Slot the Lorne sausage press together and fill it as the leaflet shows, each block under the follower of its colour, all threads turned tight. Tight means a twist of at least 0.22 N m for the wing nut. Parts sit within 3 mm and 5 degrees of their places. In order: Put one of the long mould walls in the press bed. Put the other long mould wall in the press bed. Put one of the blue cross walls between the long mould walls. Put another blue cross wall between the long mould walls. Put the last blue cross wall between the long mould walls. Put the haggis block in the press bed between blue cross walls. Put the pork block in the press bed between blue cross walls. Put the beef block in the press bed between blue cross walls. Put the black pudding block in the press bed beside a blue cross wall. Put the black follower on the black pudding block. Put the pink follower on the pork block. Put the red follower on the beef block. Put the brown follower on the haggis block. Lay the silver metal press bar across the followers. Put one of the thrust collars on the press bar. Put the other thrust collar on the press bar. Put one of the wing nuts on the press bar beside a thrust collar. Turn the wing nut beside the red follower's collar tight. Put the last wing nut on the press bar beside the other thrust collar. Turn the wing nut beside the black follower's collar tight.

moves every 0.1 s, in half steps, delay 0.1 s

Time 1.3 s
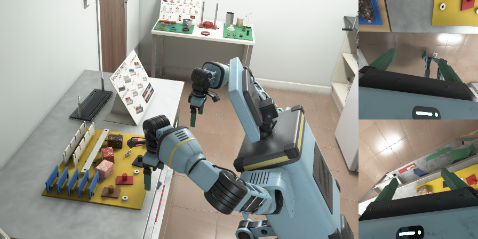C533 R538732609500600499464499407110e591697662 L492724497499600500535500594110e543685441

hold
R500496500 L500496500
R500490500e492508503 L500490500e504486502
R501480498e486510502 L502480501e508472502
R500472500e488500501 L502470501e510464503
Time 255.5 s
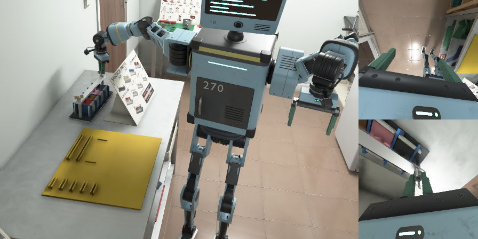C533 R405750754499600500452499588017e474668731 L614662493500600499406500535110e658616556

R500504496500604500500
R500504496500596500500
R500504496500560500500
hold
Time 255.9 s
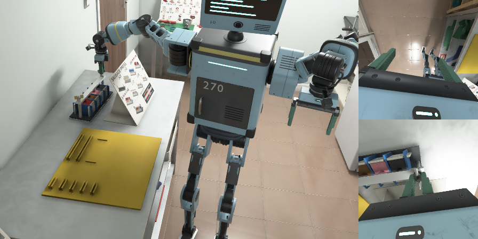C533 R405751754499600500522500598017e473665730 L614661493500600499406500535110e658616556

hold
hold
R500504496498500499510
R500504496498500499508
R499502497
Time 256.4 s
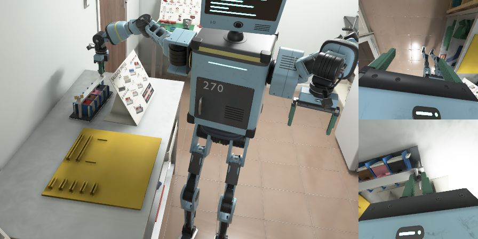C533 R405751754499600500526500597022e472665730 L614661493500600499406500535110e658616556

hold
R502486501
R503460504
R500458491500502500475
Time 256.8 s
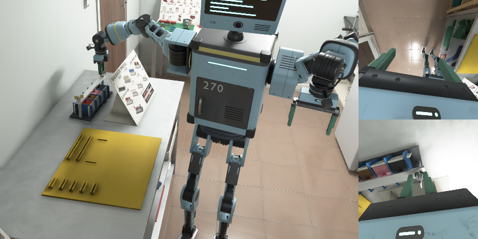C533 R405750754500600500526500597025e472665730 L614661493500600499406500535110e658616556

R494478468e504480500
R483502471500502500500e489502495
R472516502500504500500e473526487
R474518525e470536485
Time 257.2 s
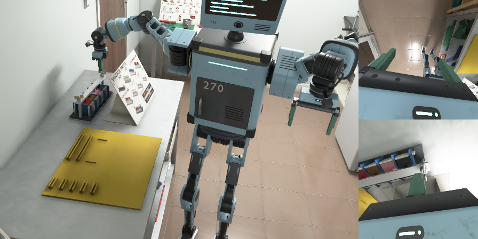C533 R404745750500600500527500596000e473661730 L614661493500600499406500535110e658616556

R488510539500502500500e478532489
R506502541500502500500e496518500
R525500539503504499500e513504509
R538500528
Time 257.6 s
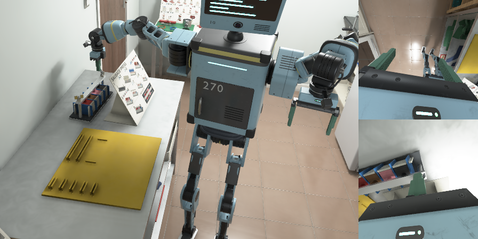C533 R401747756500600499529501596000e468667727 L614662493500600499406500535110e658616556

R542500510500502500500
R541498489500502500500
R535498470500502500500
R519500458500502500500
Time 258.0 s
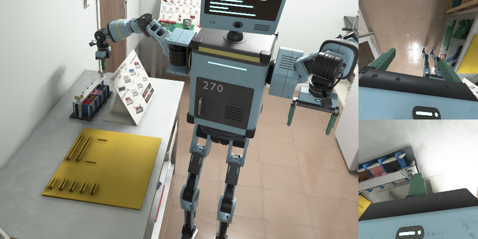C533 R409747759500600501531500595000e476663732 L614661493500600499406501535110e658616556

R495500455
R477502460498502499500
R462502472498504499500
R455500491
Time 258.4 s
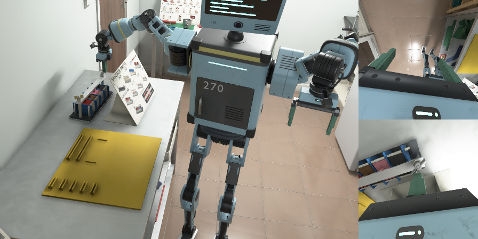C533 R410747750500600501533499594000e477659731 L614661493500600499406500535110e658616556

R457500510499502502500
R465500525499502502500
R482500540500502500500
R501500543500502500500
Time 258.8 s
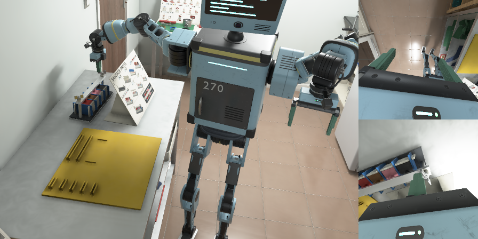C533 R401747752500600500535500594000e469664728 L614661493500600499406500535110e658616556

R520500541502504501500
R536500531
R545500513502502501500
R544500493
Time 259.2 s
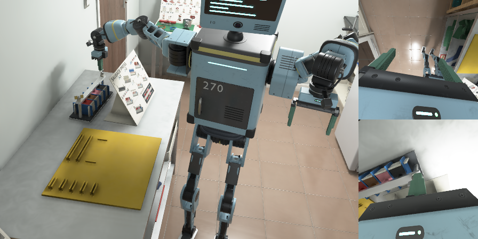C533 R404747759500600500537500593000e470666729 L614661493500600499406500535110e658616556

R537500474501502498500e539472519
R519500461498504499500e524478510
R500500455e504482500
R482500460498502499500e485492490
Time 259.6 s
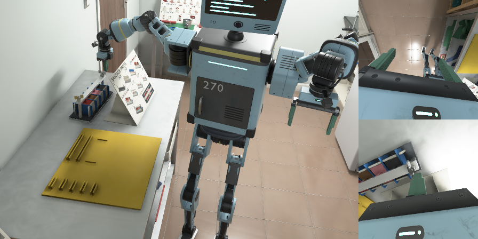C533 R411747755499600500539500592000e478660733 L614661493500600499406500535110e658616556

R465502467500502500500e471506486
R458500486500502500500
R457500506498502499500
R463500524499502502500
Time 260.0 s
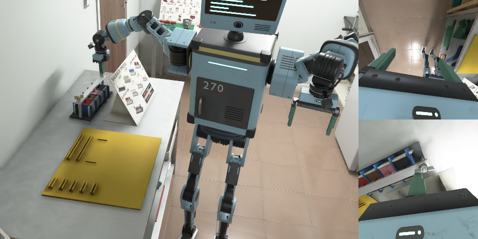C533 R406747749500600501541499591000e473660730 L614662493500600499406500535110e658616556

R479500539501502503500
R498500544502504501500
R515500541
R532500534502502501500
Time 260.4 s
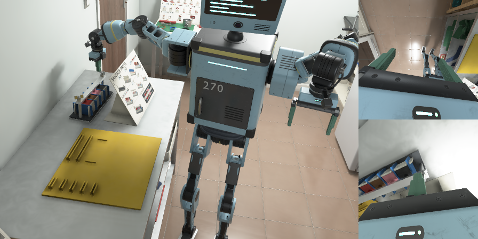C533 R401748755500600500543500590000e468666727 L614661493500600499406500535110e658616556

R545502518500502500500
R544500497501502498500
R538500477501502498500
R523500462500502500500
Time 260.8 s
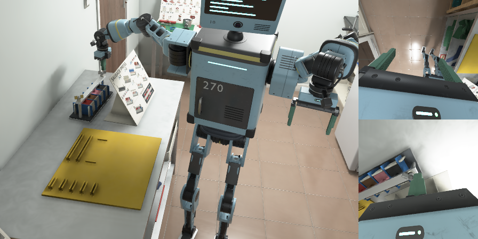C533 R408748759500600500544500590000e474663731 L614661493500600499406500535110e658616556

R504500455500504500500
R485500459
R468500466498502499500
R459500484
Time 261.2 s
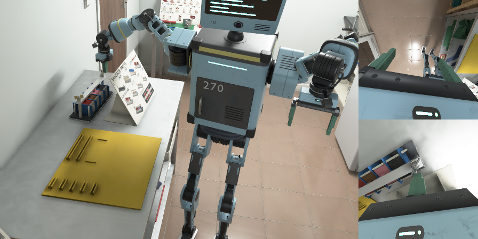C533 R410748751500600501547499589000e476658731 L614661493500600499406500535110e658616556

R456502503498502499500
R463502522499502502500
R473500536501502503500
R494500544502504501500
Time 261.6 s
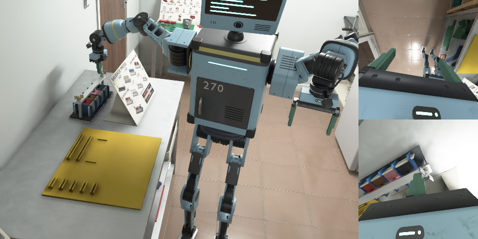C533 R402748751500600500548500588000e469663727 L614661493500600499406500535110e658616556

R515500543
R531500536502502501500
R543500521e539488524
R545500500500502500500e544478524
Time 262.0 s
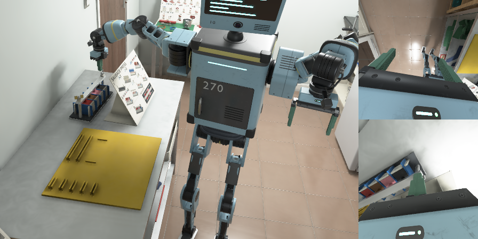C533 R403748759500600500550500587000e469666728 L614661493500600499406500535110e658616556

R539500479501504498500e538468519
R528494476
R512482488500502500500
R491480496498502499530
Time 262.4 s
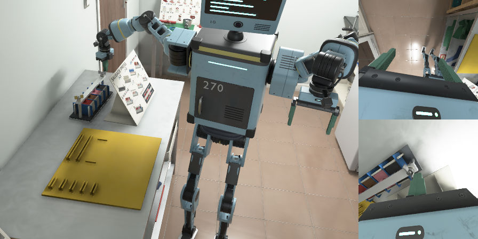C533 R411748756500600501552500586000e477660732 L614661493500600499406500535110e658616556

R468488489498502499500
R463496484500502500500
hold
R496500498
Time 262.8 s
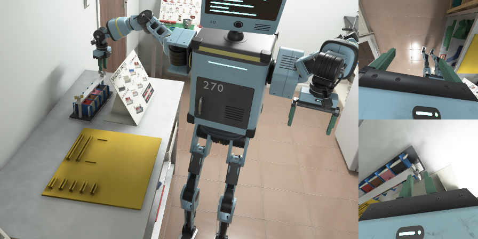C533 R406745754500600500553500585030e473660730 L614661493500600499406500535110e658616556

hold
hold
hold
hold
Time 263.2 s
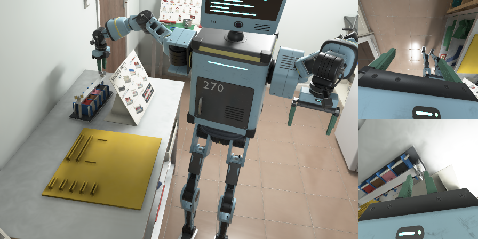C533 R406745754500600500553500585030e473660730 L614661493500600499406500535110e658616556

R499514502498504499500
R499526502
R499532502500502500500
R499528502
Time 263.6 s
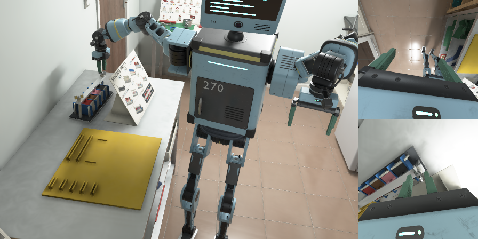C533 R406748754500600499555500584030e472662729 L614661493500600499406500535110e658616556

R500516500
R500504500
hold
R500500500500500500470
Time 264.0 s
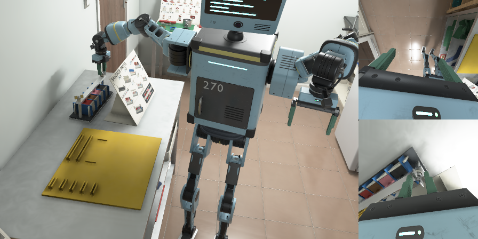C533 R406751754500600500555500584030e471664729 L614661493500600499406500535110e658616556

hold
hold
hold
R500500500500508500500
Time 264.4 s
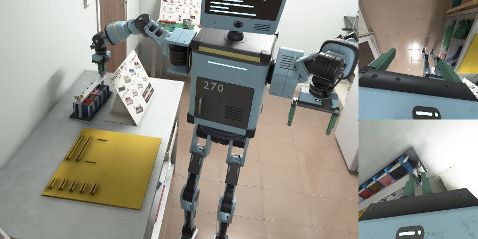C533 R406751754500600500555500584016e471664729 L614661493500600499406500535110e658616556

R500500500500542500500
R500500500502578501500
R500500500502596501500
R500500500502598501500
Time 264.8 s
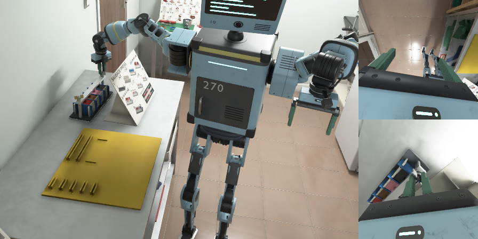C533 R406751754500600500578500562016e470663729 L614661493500600499406500535110e658616556

R500500500502598501500e492492494
R500500500501598503500
R500500500499598502500
R500500500500598500500
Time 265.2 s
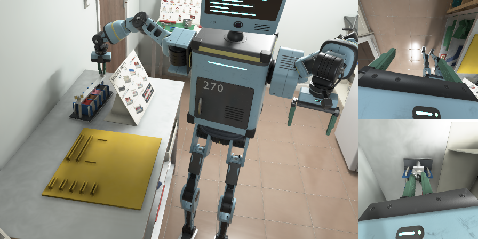C533 R406752754500600500600500492016e468660727 L614661493500600499406500535110e658616556

R500500500502600501500
R498500499502600501500
R498500499501598503500
R498498499501592503500e489490490
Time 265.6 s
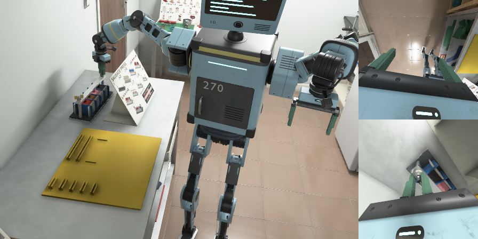C533 R406752754500600500566500425016e465658724 L614661493500600499406500535110e658616556

R500498500502570501500
R500498500500542500500
R498498499500520500500
hold
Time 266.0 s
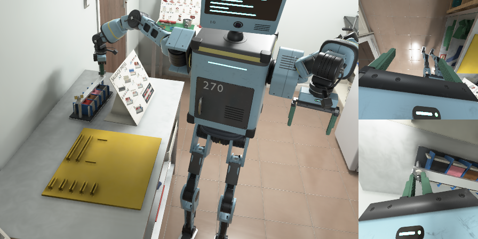C533 R406752754500600500520500402016e463656722 L614661493500600499406500535110e658616556

hold
R498498499500500500514
hold
R500500500
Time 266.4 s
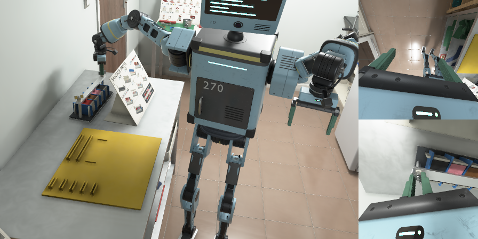C533 R406752754500600500516500401023e463656722 L614661493500600499406500535110e658616556

hold
R502496501
R500472500
R500452500500492500500
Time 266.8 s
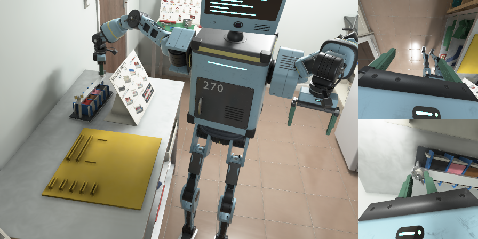C533 R406750754500600500517500401030e463656722 L614661493500600499406500535110e658616556

R500466500500456500500
R502488501500416500500
R500500500498398499500e522514520
R500502500499396497500
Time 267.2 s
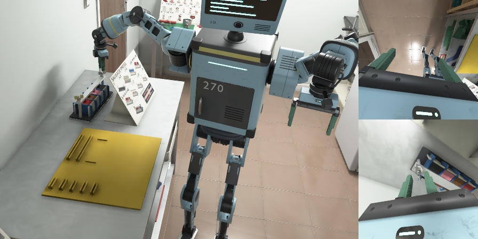C533 R406744754500600500557500418030e465652723 L614661493500600499406500535110e658616556

R500502500499396497500
R500500500498396499500
R500500500498396499500
R500500500501394498500e515518514
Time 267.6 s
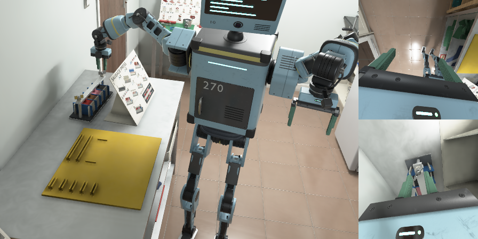C533 R406744754500600499599500483030e469655726 L614661493500600499406500535110e658616556

R500500500501394498500
R502500501498396499500
R500502500498396499500
R500500500500396500500
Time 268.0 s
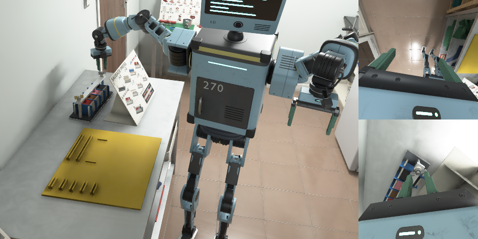C533 R406744754500600500580500560030e472659729 L614661493500600499406500535110e658616556

R500500500501396498500
R500500500499396497500
R500500500499396497500e510520507
R501500503498402499500
